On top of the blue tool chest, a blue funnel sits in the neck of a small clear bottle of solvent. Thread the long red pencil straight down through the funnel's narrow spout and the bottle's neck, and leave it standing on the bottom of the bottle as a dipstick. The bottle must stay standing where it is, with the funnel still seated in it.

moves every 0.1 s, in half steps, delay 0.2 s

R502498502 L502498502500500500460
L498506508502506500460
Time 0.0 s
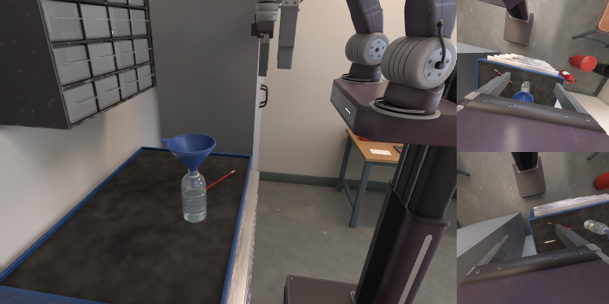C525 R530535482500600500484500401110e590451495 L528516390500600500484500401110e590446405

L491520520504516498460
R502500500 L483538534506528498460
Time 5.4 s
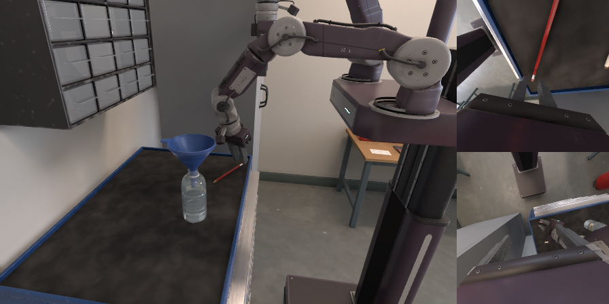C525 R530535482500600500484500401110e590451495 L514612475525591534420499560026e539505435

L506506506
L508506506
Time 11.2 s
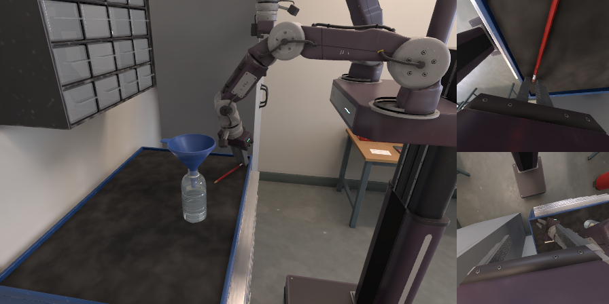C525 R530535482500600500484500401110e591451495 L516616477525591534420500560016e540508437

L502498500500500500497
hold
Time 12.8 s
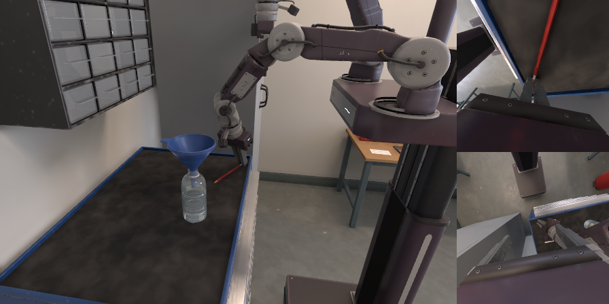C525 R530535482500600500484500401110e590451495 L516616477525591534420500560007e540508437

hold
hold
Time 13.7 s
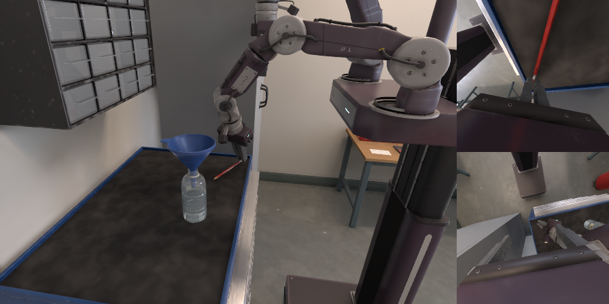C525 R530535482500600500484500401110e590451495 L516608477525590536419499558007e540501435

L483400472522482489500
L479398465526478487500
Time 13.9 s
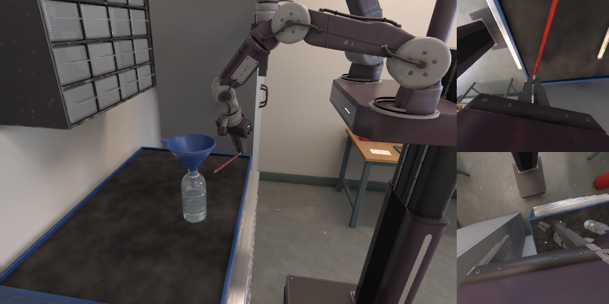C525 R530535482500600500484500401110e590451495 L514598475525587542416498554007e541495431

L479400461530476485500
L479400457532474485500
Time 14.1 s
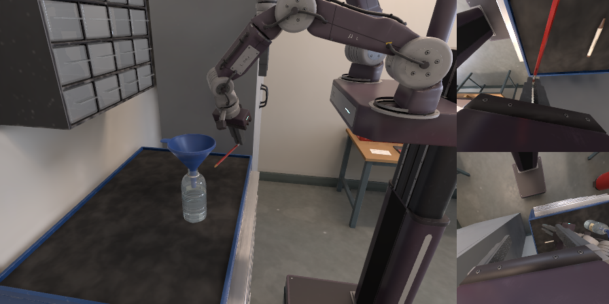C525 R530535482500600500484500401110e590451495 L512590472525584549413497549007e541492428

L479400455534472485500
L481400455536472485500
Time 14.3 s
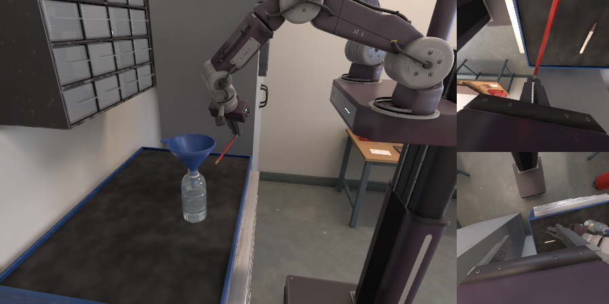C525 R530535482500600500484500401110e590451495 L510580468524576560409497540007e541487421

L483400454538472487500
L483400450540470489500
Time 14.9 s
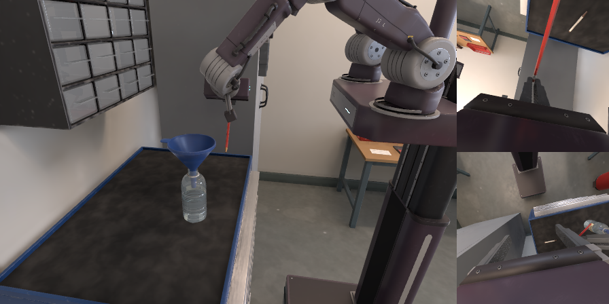C525 R530535482500600500484500401110e590451495 L503549452507543590400499508007e545478400

L478406433546468499500
L474412427548466505500
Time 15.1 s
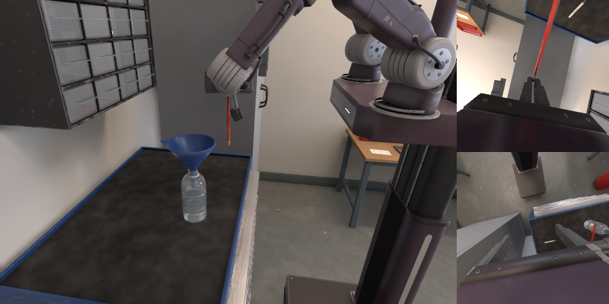C525 R530535481500600500484500401110e590451495 L501538446497528596400501496007e548476395

L470420421548464507500
L464430413546462511500
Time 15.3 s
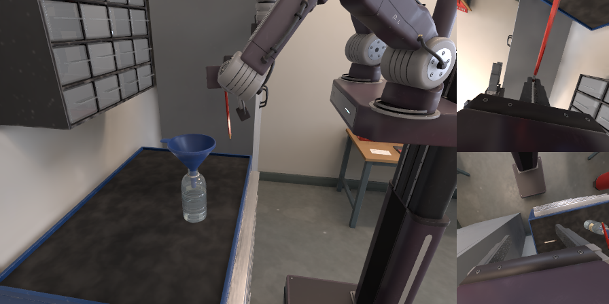C525 R530535482500600500484500401110e590451495 L497527437481508598402502481007e551475387

L460442405544460515500
L459462403538460519500
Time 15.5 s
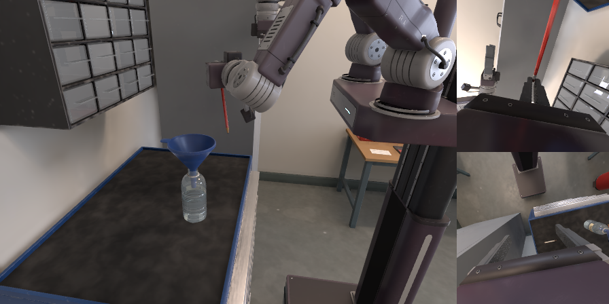C525 R530535481500600500484500401110e590451495 L495521430472496596404503472007e552475384

L458480405533460521500
L464494417526464519500
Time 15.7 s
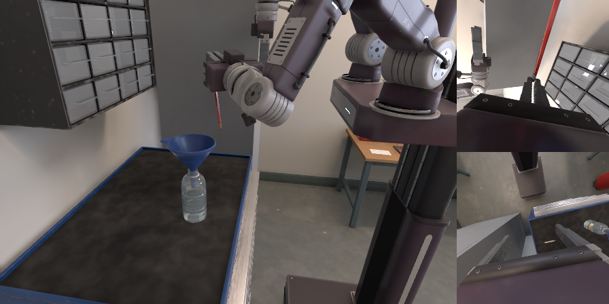C525 R530535481500600500484500401110e590451495 L490516420459480589409503459007e552478380

L474504433518468514500
L483508454512476512500
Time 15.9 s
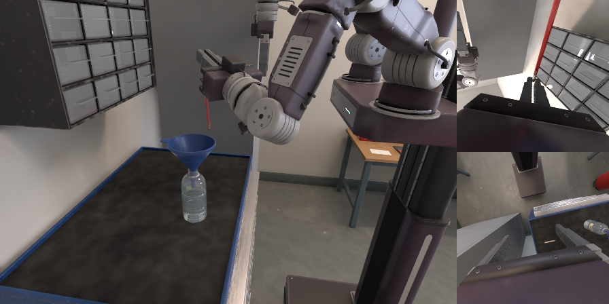C525 R530535481500600500484500401110e590451495 L485514408448466578417501445007e551485374

L489506470508484508500
L494504484504490504500
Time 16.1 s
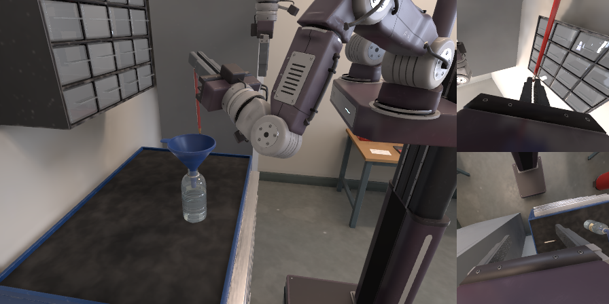C525 R530535481500600500484500401110e590451495 L483515403443461573421501439007e551487373

L500500496502496502500
hold
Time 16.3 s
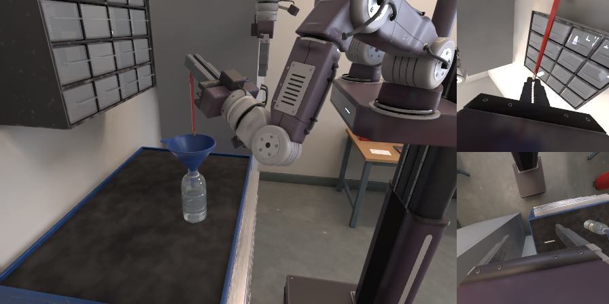C525 R530535481500600500484500401110e590451495 L481516400441458569424500435007e550490372

L504498502
hold
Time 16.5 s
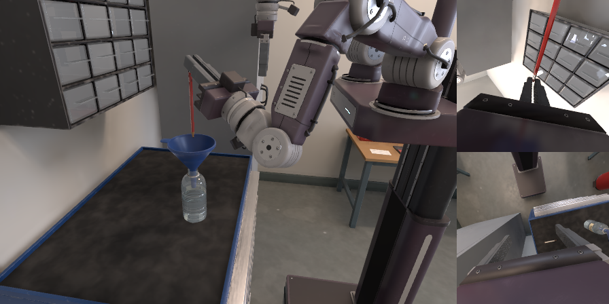C525 R530535481500600500484500401110e590451495 L481516400441457568425500434007e550490372

hold
hold
L504498504
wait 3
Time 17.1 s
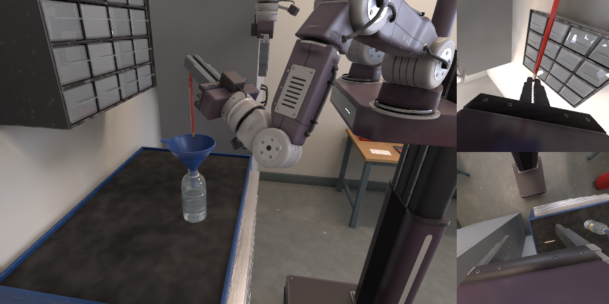C525 R530535481500600500484500401110e590451495 L481516400441457568425500434007e550490372

L502516502500500500509
L500538502
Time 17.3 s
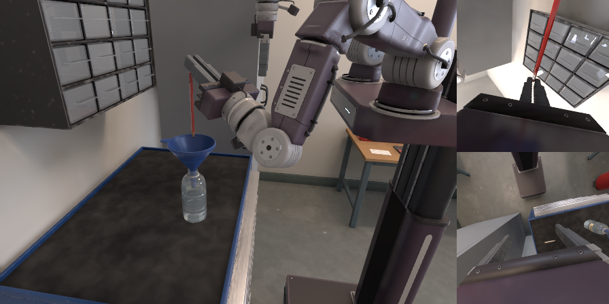C525 R530535481500600500484500401110e590451495 L482516400441457568425500434007e550490372

L500556500
L498566500
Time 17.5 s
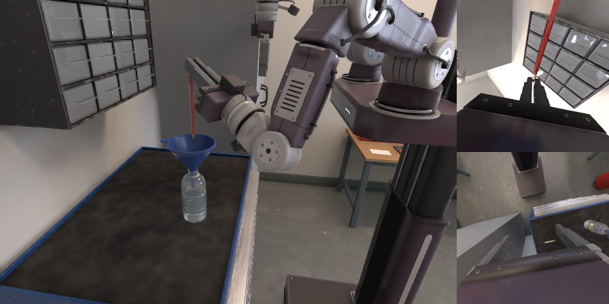C525 R530535482500600500484500401110e590451495 L481519400441457568424500435007e549492372

L500564500500498500509
L502556502
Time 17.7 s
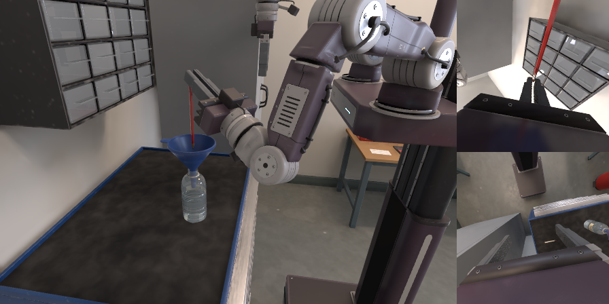C525 R530535481500600500484500401110e590451495 L481527400441457568424500435007e547501370

L504552502
L504550504498500498500
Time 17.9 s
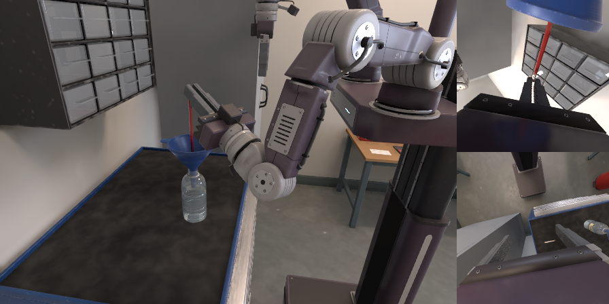C525 R530535481500600500484500401110e590451495 L481534400441457568425500434007e546507370

L504548502
L502546502496500496500
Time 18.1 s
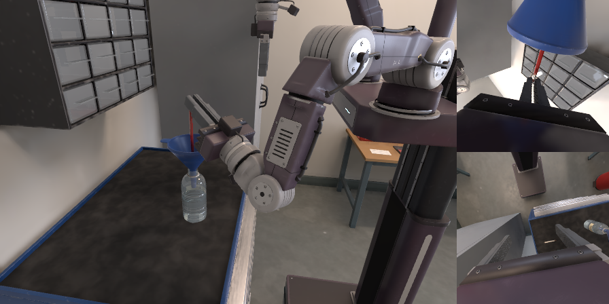C525 R530535481500600500484500401110e590451495 L481538400441457568425500434007e546509370

L500534504486500488500
L500520504478500481509
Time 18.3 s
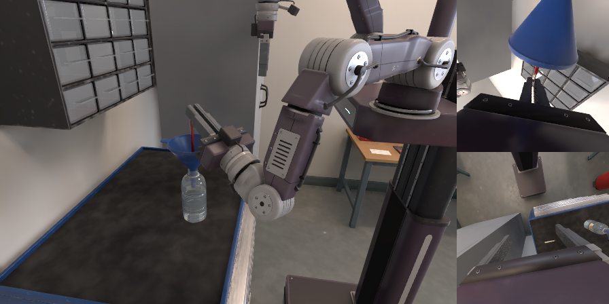C525 R530535482500600500484500401110e590451495 L481543400440458568425500434007e546514369

L502512504473500477500
L502510506471500475500
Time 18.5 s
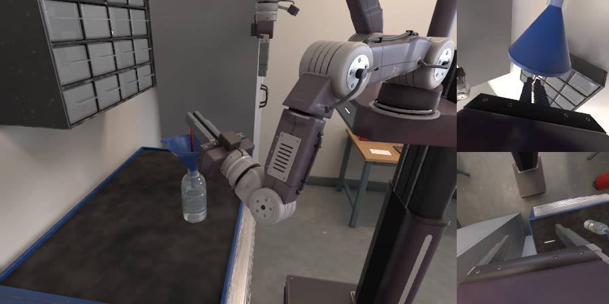C525 R530535481500600500484500401110e590451495 L480547400438465570425500434007e546515369

L502508506469500473500
L500510506469502473500
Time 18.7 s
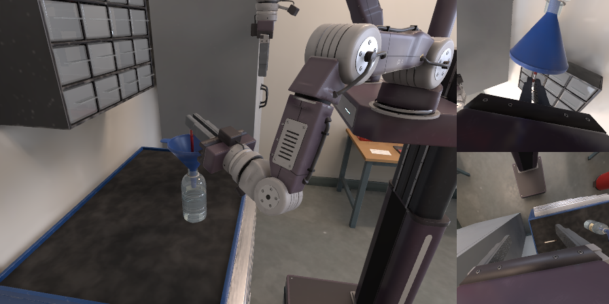C525 R530535481500600500484500401110e590451495 L480549400435481574425500434007e548505367

L500510504469502473500
L500510504469500473500
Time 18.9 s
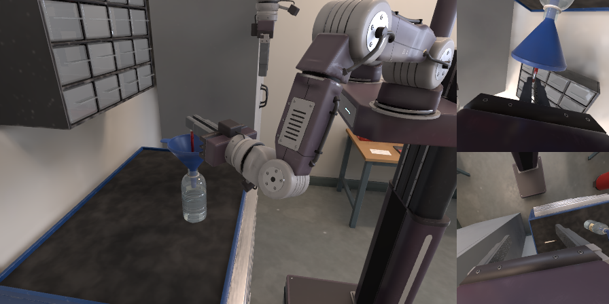C525 R530535481500600500484500401110e590451495 L480549401434492575425500434007e549500367

L500510504471500475500
L500510506471500475500
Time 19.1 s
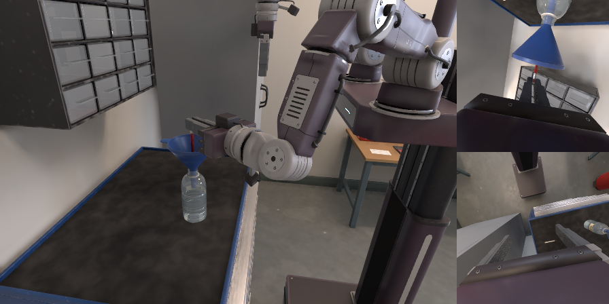C525 R530535481500600500484500401110e590451495 L480551401434511575425500434007e552489370

L500510506469500473500
L502510504469500473500
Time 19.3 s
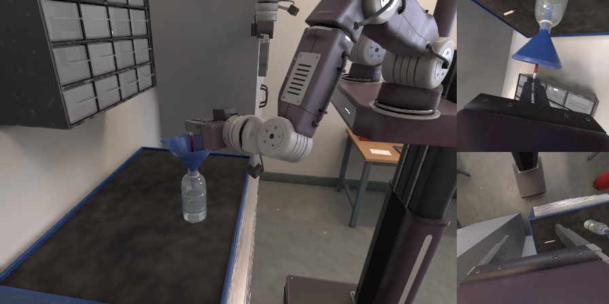C525 R530535481500600500484500401110e590451495 L480552401436521574425500434007e552486371

L502512504471502473500
L500512504471500473500
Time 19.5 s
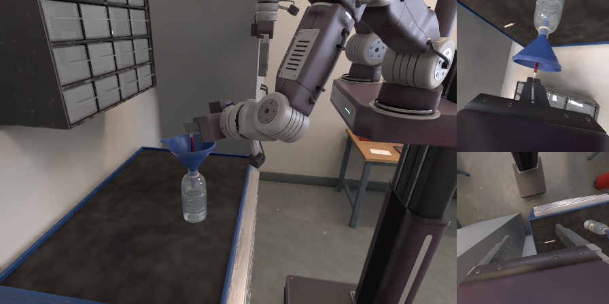C525 R530535481500600500484500401110e590451495 L479554401439538569425500434007e554478376

L500512504471500475500
L502512504469500475500
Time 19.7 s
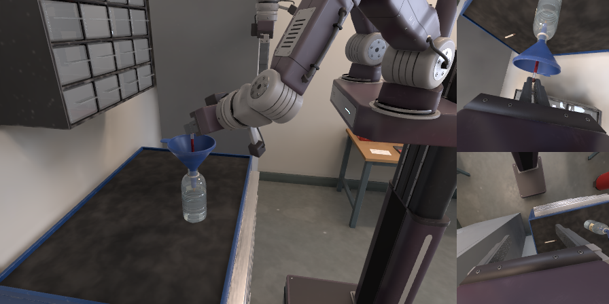C525 R530535481500600500484500401110e590451495 L479556402444551565425501434007e555474379

L502512504471500475500
L502512504473500475500
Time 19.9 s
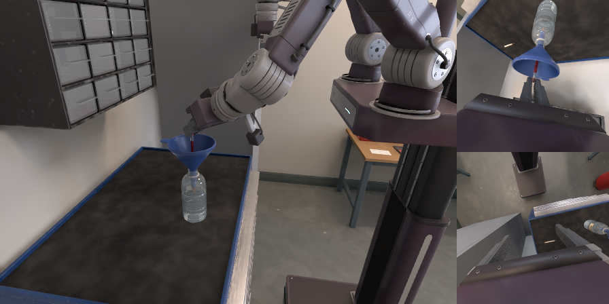C525 R530535481500600500484500401110e590451495 L479557402449563559425500434007e556471383

L500514504475500477500
L500520502476500481500
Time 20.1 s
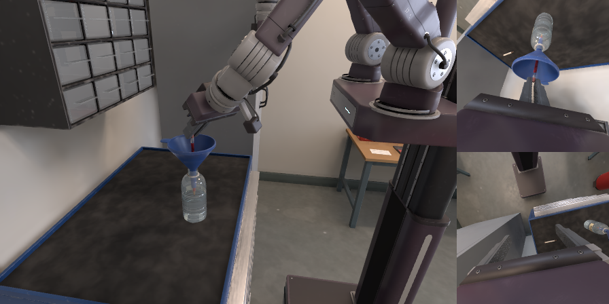C525 R530535482500600500484500401110e590451495 L479559402455573552425501434007e555470387

L502536502484500490500
L502550502
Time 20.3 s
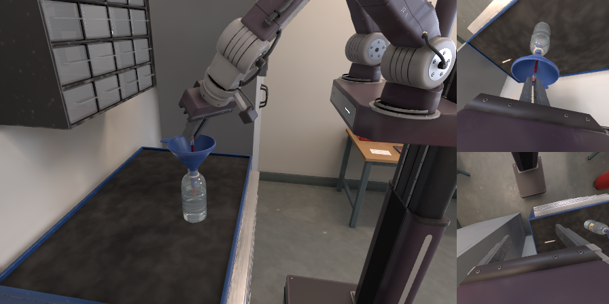C525 R530535482500600500484500401110e590451495 L479561402461580545424500434007e554470390

L504552502
L504544500
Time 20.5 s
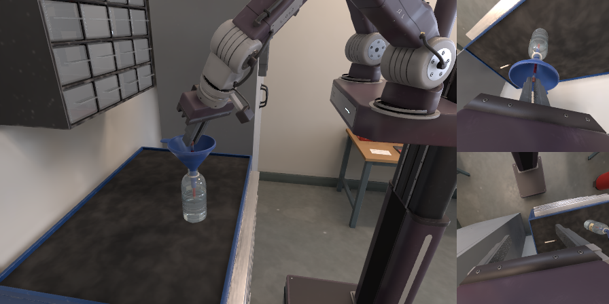C525 R530535482500600500484500401110e590451495 L478565402462582543424500435007e553470390

L504532500
L504522502
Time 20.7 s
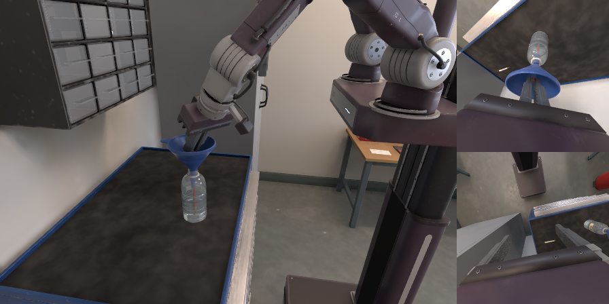C525 R530535482500600500484500401110e590451495 L479571402462582543424500435007e551473390

hold
hold
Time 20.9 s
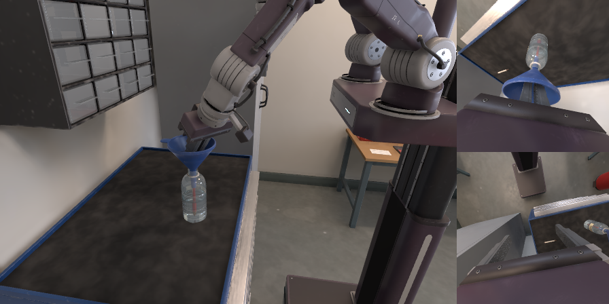C525 R530535481500600500484500401110e590451495 L479574402462582543424500434007e550475389

L502498502
hold
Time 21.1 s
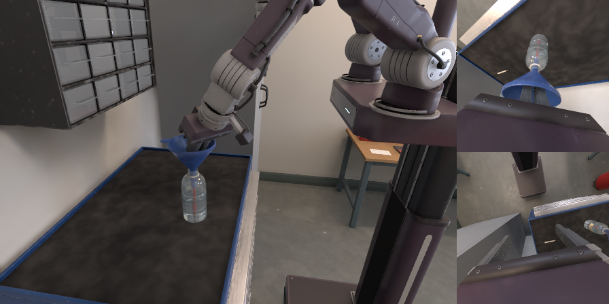C525 R530535482500600500484500401110e590451495 L479575402462582543425500434007e549476389

hold
hold
L502498502500500500510
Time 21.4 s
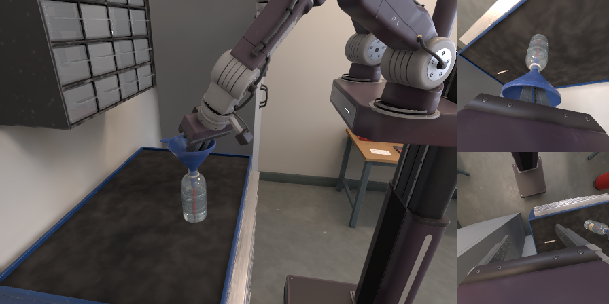C525 R530535481500600500484500401110e590451495 L478575402462582543425500434007e549476389

L504498502500500500504
hold
hold
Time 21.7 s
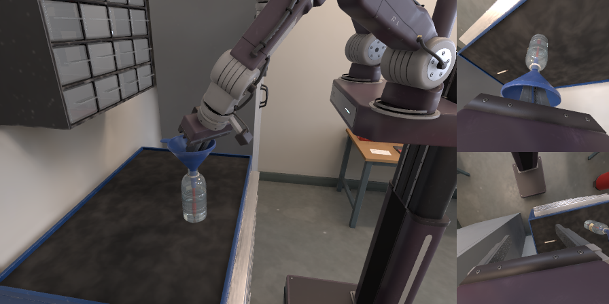C525 R530535481500600500484500401110e590451495 L478575402462582543424500434010e549476389

hold
hold
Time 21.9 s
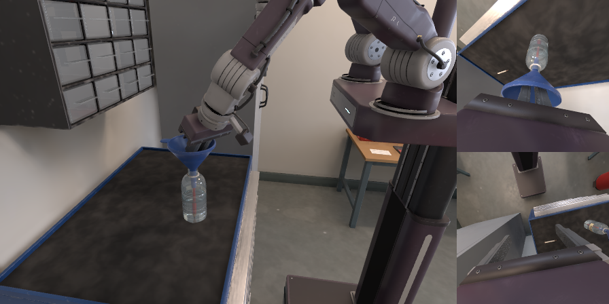C525 R530535481500600500484500401110e590451495 L479575402462582543425500434011e549476389

L502496502
L502486502
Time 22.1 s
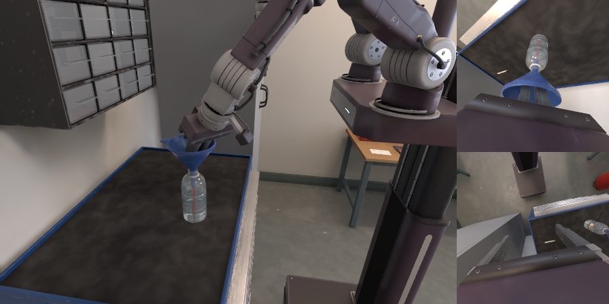C525 R530535481500600500484500401110e590451495 L479575402462582543425500434011e549476389

L504474500
L506462498
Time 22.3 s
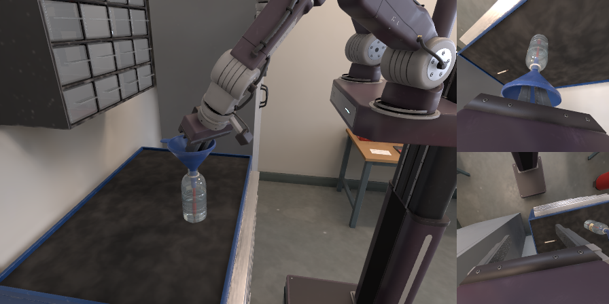C525 R530535481500600500484500401110e590451495 L478574402462582543425500434011e549476389

L510452494
L514450488
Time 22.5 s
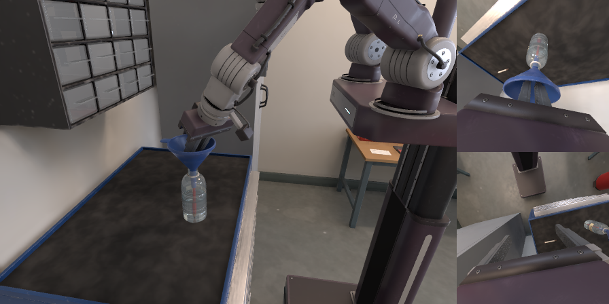C525 R530535481500600500484500401110e590451495 L479570402462582543425500434011e551473389

L518452484
L516462486
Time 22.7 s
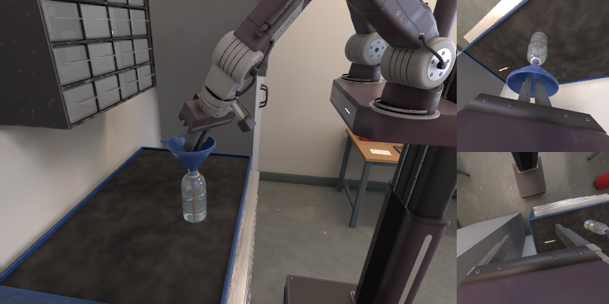C525 R530535482500600500484500401110e590451495 L480565401462582543425500434011e554470389

L512474492
L506486496
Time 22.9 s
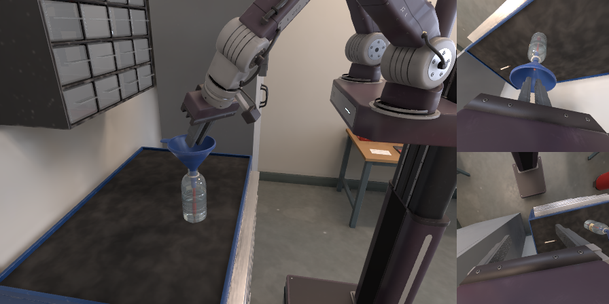C525 R530535481500600500484500401110e590451495 L482561399462582543425500434011e556468389

hold
hold
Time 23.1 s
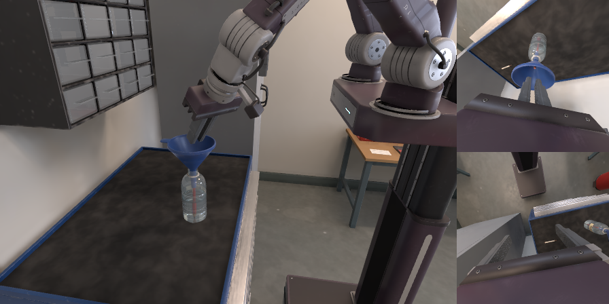C525 R530535481500600500484500401110e590451495 L482559398462582543425500434011e557467389

hold
hold
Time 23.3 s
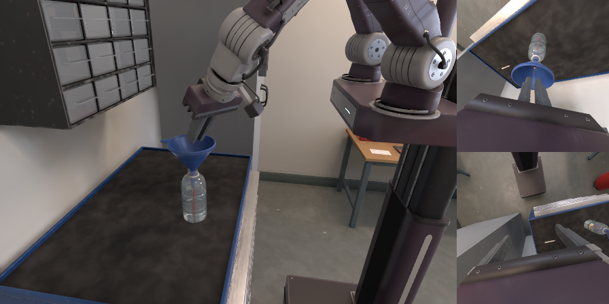C525 R530535481500600500484500401110e590451495 L482559398462582543425500434011e557467389

L512486492500500500540
L523474481500500500540
L533462467500500500540
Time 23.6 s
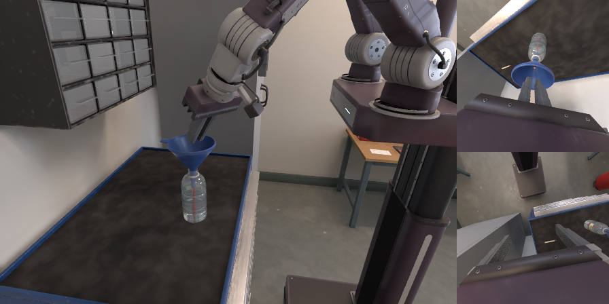C525 R530535481500600500484500401110e590451495 L482559398462582543424500434011e557467388

L539456461500500500540
L539454461500500500540
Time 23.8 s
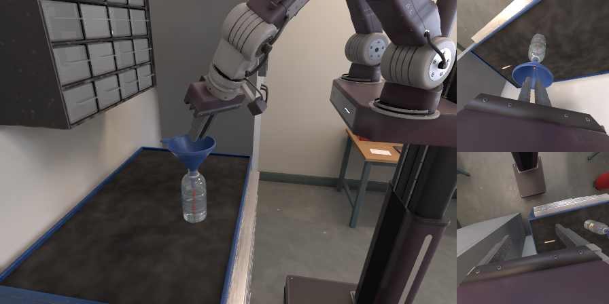C525 R530535482500600500484500401110e590451495 L485556395462582543425500434038e560464387

L535460465500500500540
L527470473500500500520
